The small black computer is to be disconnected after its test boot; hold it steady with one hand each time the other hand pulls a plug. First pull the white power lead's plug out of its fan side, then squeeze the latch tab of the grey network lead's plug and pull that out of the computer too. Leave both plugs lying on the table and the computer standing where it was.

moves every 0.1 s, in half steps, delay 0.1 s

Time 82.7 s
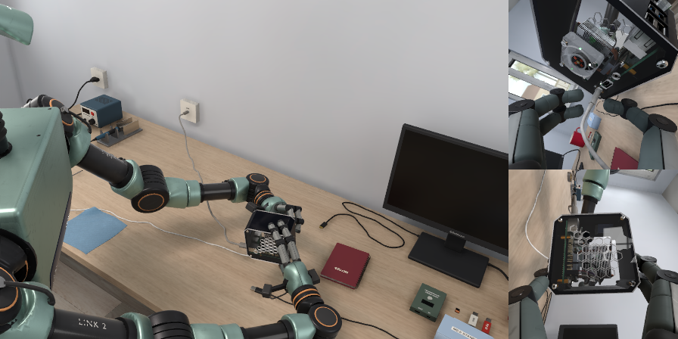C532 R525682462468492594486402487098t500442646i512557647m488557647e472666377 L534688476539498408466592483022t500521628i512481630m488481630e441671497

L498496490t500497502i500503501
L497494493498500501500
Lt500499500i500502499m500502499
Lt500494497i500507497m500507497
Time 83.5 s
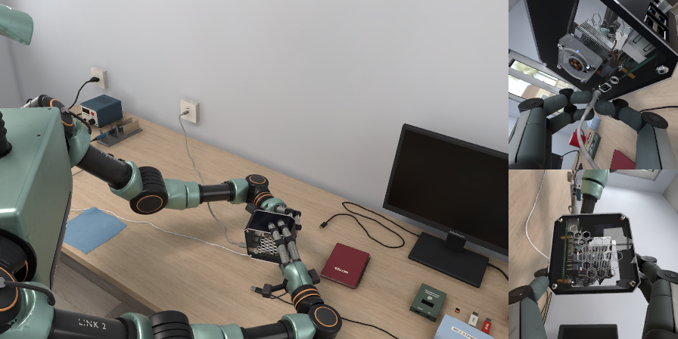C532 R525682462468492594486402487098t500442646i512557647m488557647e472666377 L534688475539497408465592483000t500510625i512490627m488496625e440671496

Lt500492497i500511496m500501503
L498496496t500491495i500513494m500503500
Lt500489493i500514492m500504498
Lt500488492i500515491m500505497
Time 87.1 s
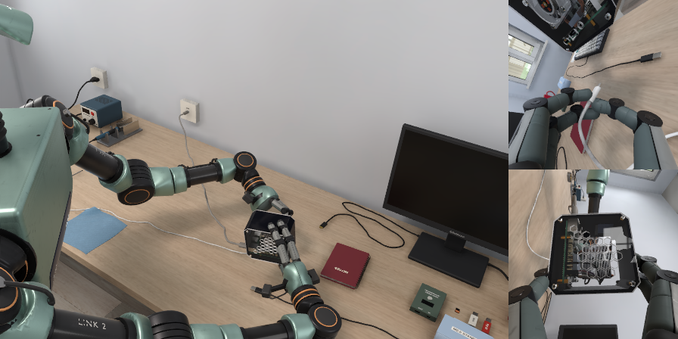C532 R525682462468492594486402487098t500442646i512557647m488557647e472666377 L530702495549543424438579504000t500507628i512491633m488502628e430672506

L480532519524486522500
L480534519525486524500
L482532518525484524500
L481532517524484522500
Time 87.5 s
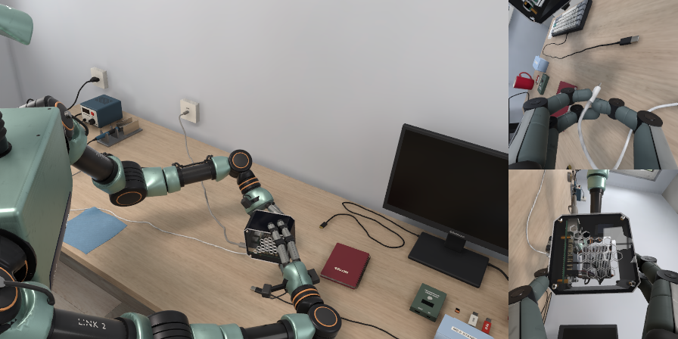C532 R525682462468492594486402487098t500442646i512557647m488557647e472666377 L526711501547566442423563511000t500507628i512491633m488502628e423674506

L481532517524486522500
L483530516521490519500
L487528510517492515500
L492526506510494509500
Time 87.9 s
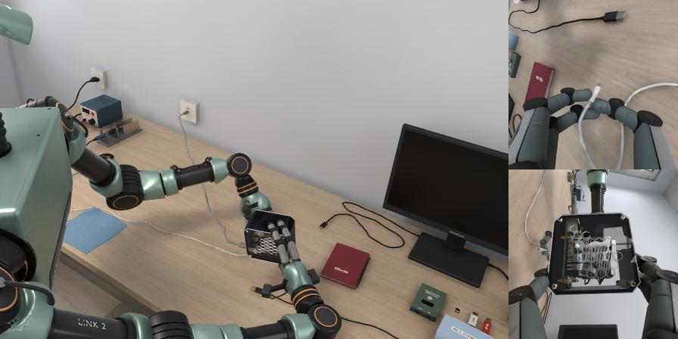C532 R525682462468492594486402487098t500442646i512557647m488557647e472666377 L522718505542579456415551513000t500507628i512491633m488502628e423676504

L496522500
L497516499
L499508498
L499502498
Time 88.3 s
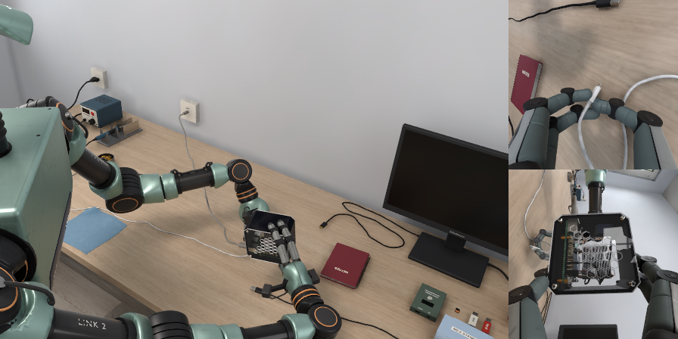C532 R525682462468492594486402487098t500442646i512557647m488557647e472666377 L522723506540582459414549512000t500507628i512491633m488502628e423677503

hold
hold
L497496497
hold
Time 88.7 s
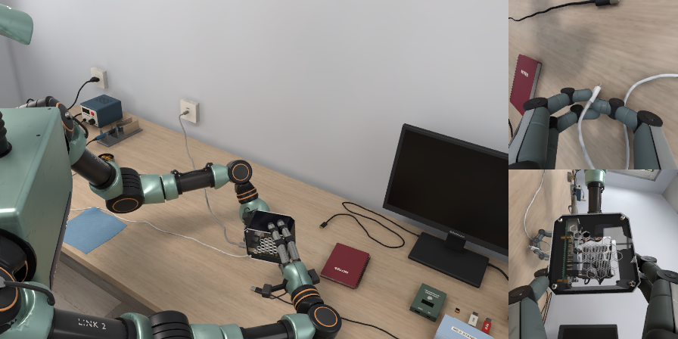C532 R525682462468492594486402487098t500442646i512557647m488557647e472666377 L522723505540582459414549512000t500507628i512491633m488502628e423677503

hold
L501496497i500519487
L504494498t500488492i500516490m500504497
L504494498t500502498i500502495m500490501
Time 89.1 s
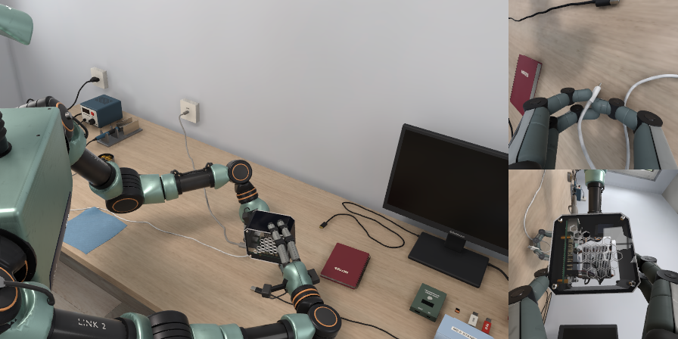C532 R525682462468492594486402487098t500442646i512557647m488557647e472666377 L522723505540582459414549512000t500507628i512491633m488502628e423677502

L503494497t500503501i500501497m500490503
L503494497t500513501i500491497m500485502
L503492497t500507502i500496499m500489503
R498496496 L498484501t500513502i500488500m500487501
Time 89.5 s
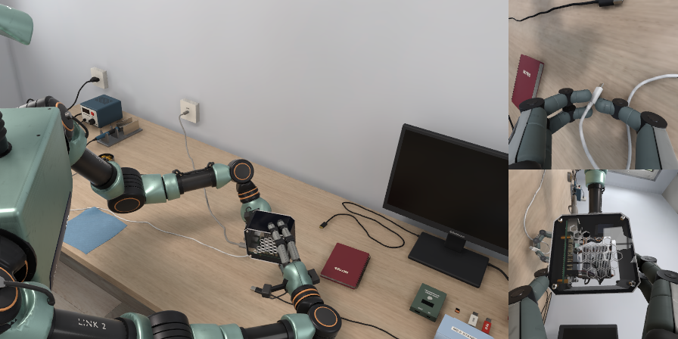C532 R525682462468492594486402487098t500442646i512557647m488557647e472666377 L523723505540582459414549512008t500514629i512488630m488490630e424676502

R500496496500502500500 L492474506t500503501i500497501m500495501
R500498496 L486460512t500509500i500490501m500490500
R498498496 L482448514t500501499i500498500m500498500
R503496497499502503500 L483434511498498496500t500507501i500493500m500493500
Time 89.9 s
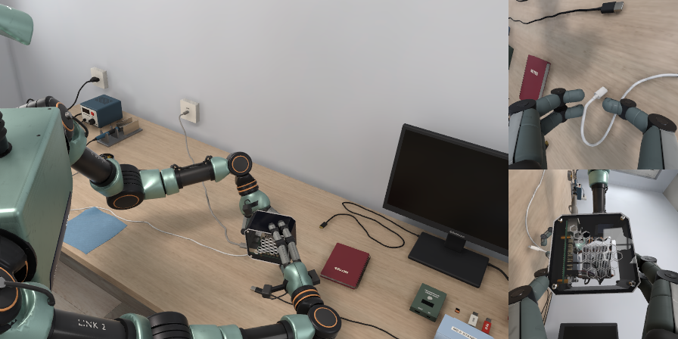C532 R525682462469492595486402487098t500442646i512557647m488557647e472666376 L521716507540582459414549512025t500522630i512479631m488480631e423675505

R505498496499504503500 L486422508495498493500t500505500m500495500
R505500496498506501500 L491410504493496488500t500504500
R505498496 L496402500491496484500
R505498496501504502500 L497400497491496484500
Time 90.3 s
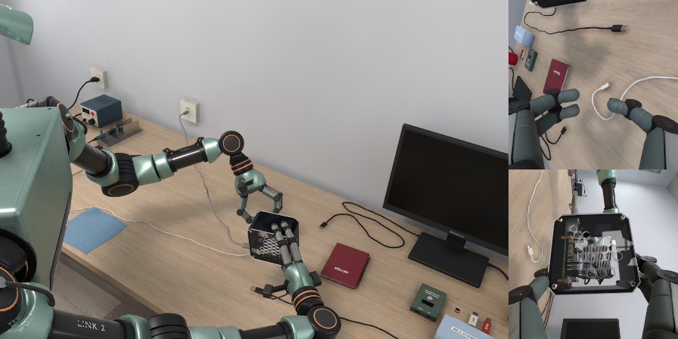C532 R527683462472493596486402489098t500442646i512557647m488557647e471667376 L519699509547577457417555508035t500527630i512475631m488475631e417672513

R507498495499506503500 L497402497491496484500
R507500495499506503500 L491418482489494479500
R507498495499506503500 L480434463487492473500
R505500496 L468460438482490466500
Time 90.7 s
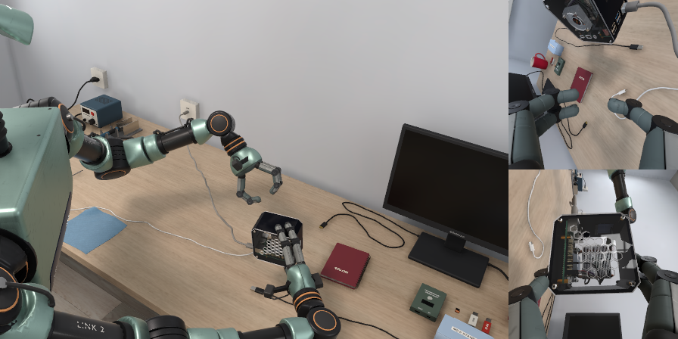C532 R529683462476493597488401490098t500442646i512557647m488557647e471668376 L518680507559566454425567500036t500527630i512474631m488474631e411665522

R505498496500504500500 L459482417480488461500
R507498495498506501500 L456492408477488460500
R507500495499506503500 L456494410476488458500
R507500497499506503500 L462498418478488457500
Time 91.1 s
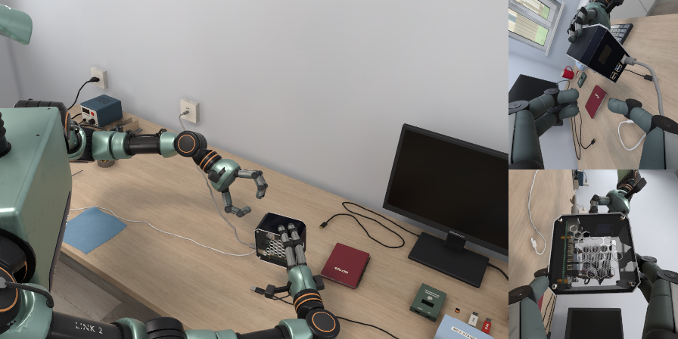C532 R531684461480494598488401492098t500442646i512557647m488557647e470668375 L510675490578540451447583483036t500527630i512474631m488474631e388659528

R507498497 L467500431479488459500
R505498496500504500500 L471502441480488461500
R505498496498504501500 L475506445481490465500
R505500496499504503500 L478516453485492469500
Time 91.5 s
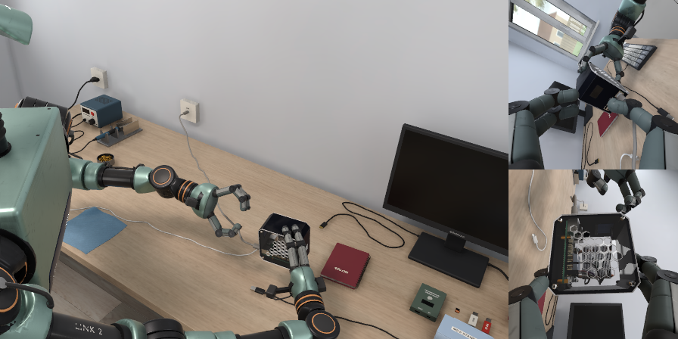C532 R532684461484495599489401493098t500442646i512557647m488557647e470669375 L503676476589507455475590464036t500527630i512474631m488474631e373669513

R505498496501504502500 L482532462489492474500
R505498496500504500500 L489550472492494482500
R503498497 L494568485
R501498497499502503500 L499574498
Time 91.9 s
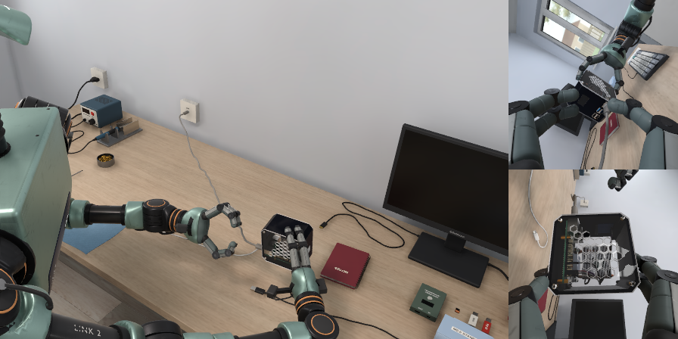C532 R534685461487496599489401494098t500442646i512557647m488557647e469669375 L500684469591489461492589456036t500527630i512474631m488474631e368681487

R502498499 L504566505
R500498500500502500500 L513544510
L525512518
L528496521
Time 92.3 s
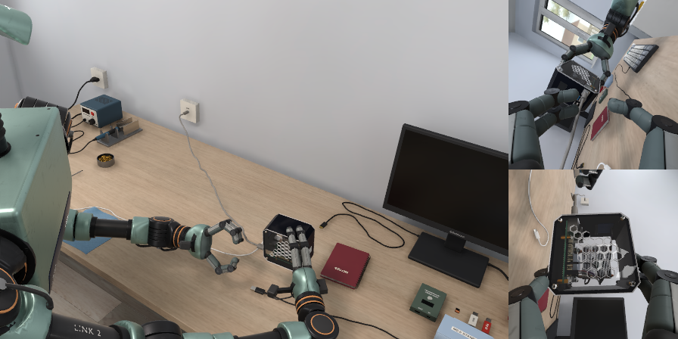C532 R535685461488496599490401495098t500442646i512557647m488557647e469669375 L503696471591489460492589456036t500527630i512474631m488474631e372685482

L524490516
L513490510
L503494503
hold
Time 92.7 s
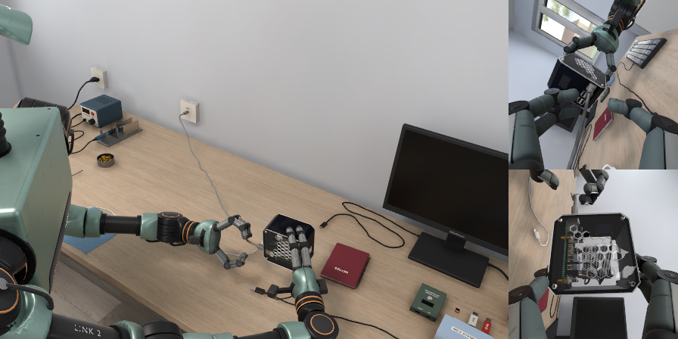C532 R535685461488496599490401495098t500442646i512557647m488557647e469670375 L507695474591489460492589456036t500527630i512474631m488474631e377685485

hold
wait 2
R498496496 L505496496t500499500i500501500m500501500
L510496494
L518496492
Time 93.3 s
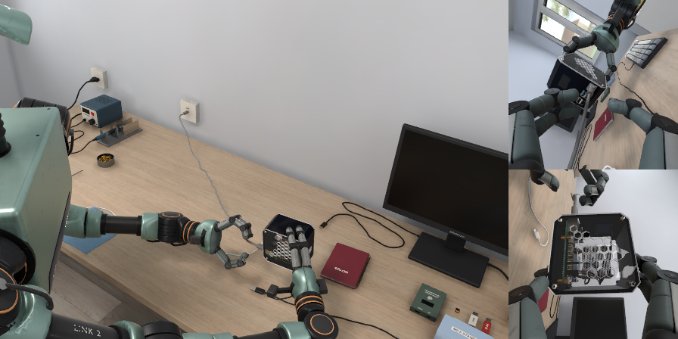C532 R535685461488496599490401495098t500442646i512557647m488557647e469670375 L508695474591489460492590456035t500527630i512474631m488474631e377686485

L524496490500502500500
L526494489t500496499i500503499m500503499
L524494490t500497500i500503500m500504500
L521494493t500496500i500505500m500505500
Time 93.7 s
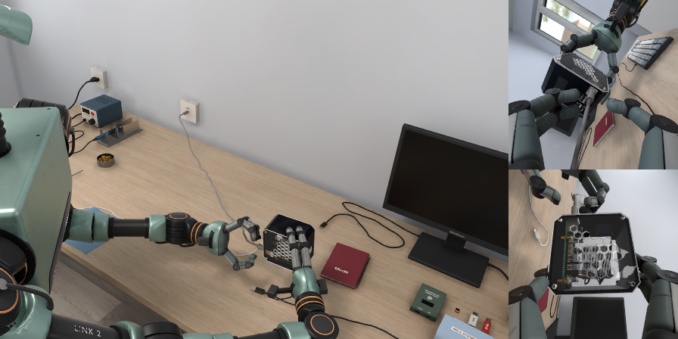C532 R535685461488496599490401495098t500442646i512557647m488557647e469670374 L514694472591489459491589456031t500525629i512476630m488476630e382688482

L517496495t500499499i500502499m500502499
L516496496t500493496i500506497m500506497
L515496494t500497500i500505500m500505500
L510496494
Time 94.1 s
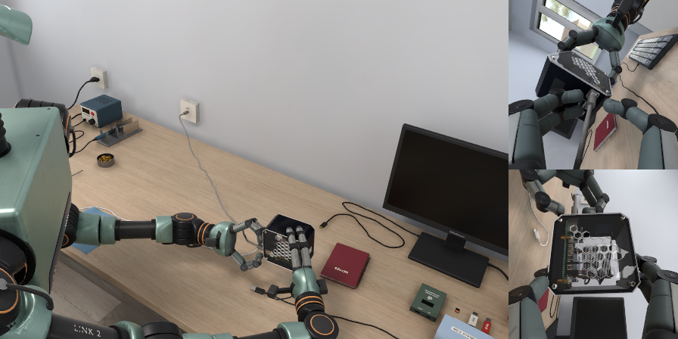C532 R535685461488496599490401495098t500442646i512557647m488557647e469670374 L518694471591489459491589456021t500520627i512481629m488481629e387689480

L507496495t500499502i500503502m500503502
Lt500498502i500503501
Lt500498501m500502500
Lt500499500i500503499m500503499
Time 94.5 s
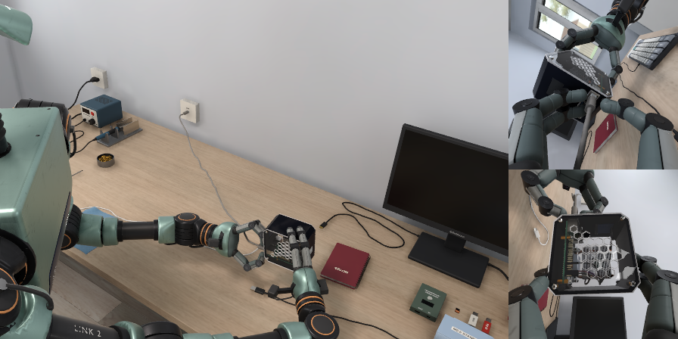C532 R535685461488496599489401495098t500442646i512557647m488557647e469670374 L519694470591489459491590456015t500517629i512485631m488485631e388689479

Lt500492495i500509495m500509495
Lt500485491i500514492m500514492
Lt500485491i500514492m500514492
Lt500489494i500511495m500509496
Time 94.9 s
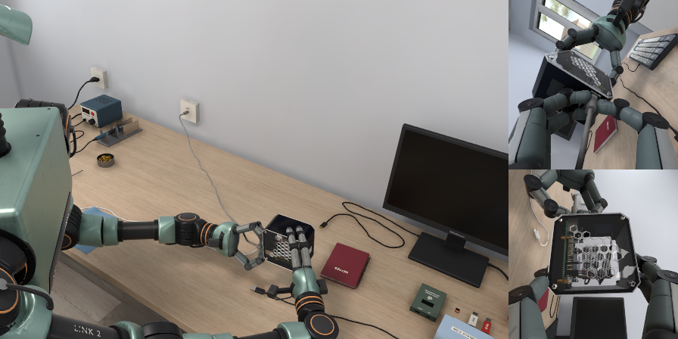C532 R535685461488496599490401495098t500442646i512557647m488557647e469670374 L519693470591489459491589456001t500511626i512490628m488495625e389689479

Lt500491496i500511496m500503501
Lt500490495i500513494
Lt500488493i500514493m500502501
Lt500488491i500515491m500504498
